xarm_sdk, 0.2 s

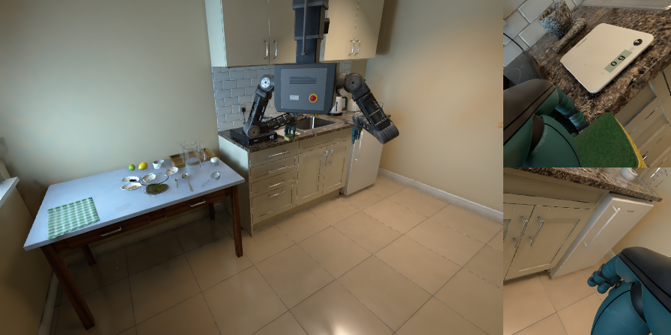R 450 -281 191, 0 0 -100, 100 0 0, 96, tips 15 -12 123, 21 106 124, 4 106 125, -13 107 122. L 327 178 217, 0 1 -100, -71 -71 0, 43, tips 16 -13 125, 21 -72 126, 4 -71 126, -13 -71 122. Base. Camera -1417 -338 787, 81 41 -42, 43 -90 -4
right.set_servo_cartesian([449.7, -280.6, 191.3, -179.7, 0.2, 90.0])
right.set_gripper_position(850)
right.move_thumb(15.0, -12.0, 123.1)
right.move_index(21.1, 105.6, 124.2)
right.move_middle(4.0, 106.3, 125.3)
right.move_ring(-12.5, 106.7, 121.6)
left.set_servo_cartesian([326.7, 178.0, 217.4, -179.7, 0.2, -45.0])
left.set_gripper_position(385)
left.move_thumb(15.9, -13.1, 124.6)
left.move_index(21.1, -72.1, 126.0)
left.move_middle(3.8, -70.9, 126.1)
left.move_ring(-13.0, -71.0, 122.3)
base.move(0.0, 0.0, 0.0)

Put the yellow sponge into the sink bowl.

right.set_servo_cartesian([449.4, -281.1, 191.3, -179.7, 0.3, 90.0])
right.move_thumb(14.9, -12.0, 123.1)
left.set_servo_cartesian([326.8, 177.6, 217.2, -179.8, 0.2, -45.0])
left.set_gripper_position(250)
left.move_thumb(15.2, -21.3, 124.1)
left.move_index(21.1, -69.3, 125.6)
left.move_middle(3.9, -68.8, 125.5)
left.move_ring(-12.9, -69.2, 122.0)
base.move(54.0, -35.3, -2.1)
